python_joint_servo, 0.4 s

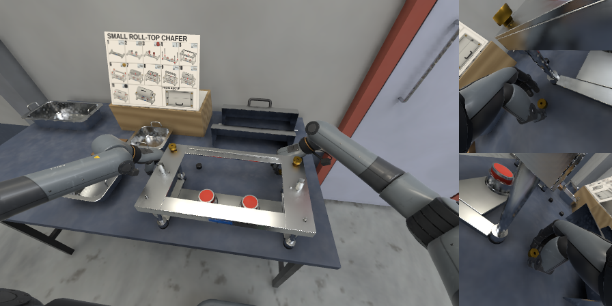R joints 50 43 -48 73 98 -68 -64, 619 -152 20, 0 1 -100, 2 100 1, 18, tips 17 30 123, 25 65 124, 6 64 124, -13 41 57. L joints 16 81 -37 113 71 -37 4, 539 328 45, 0 1 -100, -85 52 0, 41, tips 17 -18 124, 26 -75 125, 6 -76 124, -13 -40 67. Torso joints 626. Base. Camera 131 9 602, 70 8 -71, 12 -99 0
right.servo_j([0.869, 0.754, -0.846, 1.276, 1.702, -1.195, -1.121])
right.gripper.move(0.018)
right.move_thumb(0.017, 0.030, 0.123)
right.move_index(0.025, 0.065, 0.124)
right.move_middle(0.006, 0.064, 0.124)
right.move_ring(-0.013, 0.041, 0.057)
left.servo_j([0.281, 1.417, -0.644, 1.973, 1.237, -0.646, 0.075])
left.gripper.move(0.041)
left.move_thumb(0.017, -0.018, 0.124)
left.move_index(0.026, -0.075, 0.125)
left.move_middle(0.006, -0.076, 0.124)
left.move_ring(-0.013, -0.040, 0.067)
torso.move(0.626)
base.move(0.000, 0.000, 0.000)

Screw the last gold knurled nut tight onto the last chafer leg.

right.servo_j([0.869, 0.753, -0.846, 1.275, 1.702, -1.195, -1.121])
right.gripper.move(0.003)
right.move_thumb(0.019, 0.042, 0.119)
right.move_index(0.025, 0.058, 0.122)
right.move_middle(0.006, 0.057, 0.122)
left.servo_j([0.272, 1.362, -0.676, 1.930, 1.183, -0.622, 0.068])
left.gripper.move(0.039)
left.move_thumb(0.016, -0.019, 0.124)
left.move_index(0.026, -0.075, 0.124)
left.move_middle(0.006, -0.074, 0.124)
left.move_ring(-0.013, -0.041, 0.066)
